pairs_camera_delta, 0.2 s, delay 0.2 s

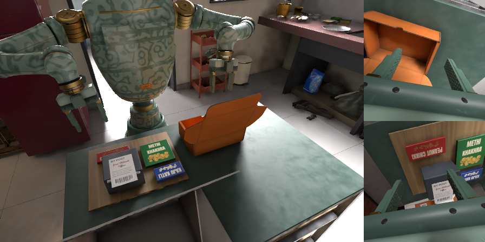R -304 7 679, 22 84 49, 90 -37 22, 80. L 168 -139 854, -1 92 40, 91 -16 38, 80. Base. Camera 1412, -2 -79 -61

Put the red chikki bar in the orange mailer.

R: position x=+1 y=-1 z=+1 rotation rx=-0.1 ry=+0.0 rz=+0.1 | L: position x=+1 y=-1 z=+1 rotation rx=-0.1 ry=-0.1 rz=+0.1 | base forward=+4 left=-13 turn_left=+0.0
